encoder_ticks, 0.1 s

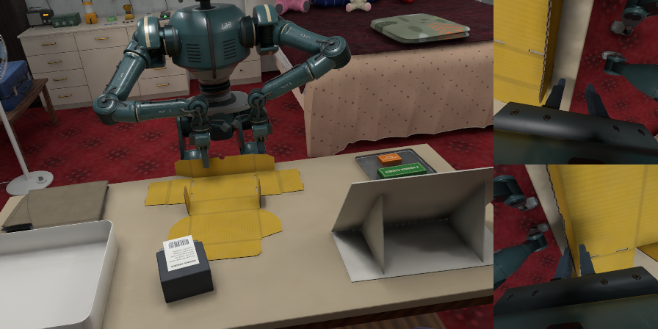R joints 59 30 -88 116 54 -90 -1, 349 -73 856, 10 -2 -100, 99 -5 10, 15. L joints 84 36 -122 126 58 -66 7, 311 129 842, 9 0 -100, -99 4 -9, 39. Torso joints 443. Base. Camera 1644 -45 1593, -86 8 -51, 13 99 -8
2716,2391,1051,3371,2664,1021,2031,15,3007,2462,662,3487,2704,1295,2130,39,443,0,0,2048

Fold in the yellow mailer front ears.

2713,2391,1046,3376,2649,1023,2039,0,3008,2508,640,3510,2658,1301,2119,58,443,0,0,2048
